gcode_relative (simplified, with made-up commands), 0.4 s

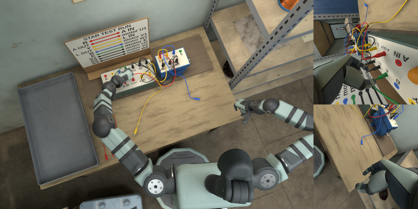R 383 -255 971, -28 -16 -94, 80 50 -33, 17, tips 13 18 105, 13 60 106, 5 36 62, -8 34 55. L 645 342 981, 70 14 -70, -19 98 0, 17, tips 13 -19 105, 13 -60 105, 6 -37 62, -8 -34 56. Base. Camera 135 201 2268, 24 -1 -97, -6 -100 0

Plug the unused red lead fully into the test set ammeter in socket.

T1 G91 G1 X0.0 Y0.0 Z0.0 A0.0 B0.0 C0.0 S17.2
T2 G91 G1 X-32.1 Y-8.4 Z45.0 A0.0 B0.0 C0.0 S17.5
